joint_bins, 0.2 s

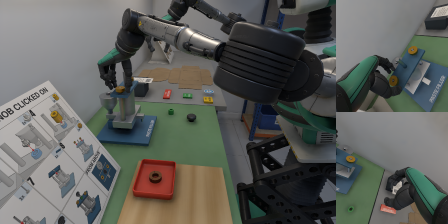R joints 123 45 -84 98 -104 88 -125, 582 -155 270, 1 0 -100, 100 -6 1, 42, tips 15 18 124, 24 76 126, 6 75 125, -10 40 66, -21 39 60. L joints 123 39 -101 86 89 -60 28, 642 116 194, 1 0 -100, -93 37 -1, 46, tips 19 -14 125, 24 -76 125, 6 -76 125, -10 -40 66, -22 -39 59. Torso joints 180. Base. Camera 358 685 422, 19 -87 -46, -98 -22 2

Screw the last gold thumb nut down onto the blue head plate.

128 129 128 128 128 127 127 113 128 128 128 128 128 128 128 128 128 128 128 128 128 128 128 128 128 128 129 127 127 129 124 127 127 128 128 128 128 128 128 128 128 128 128 128 128 128 128 128 128 128
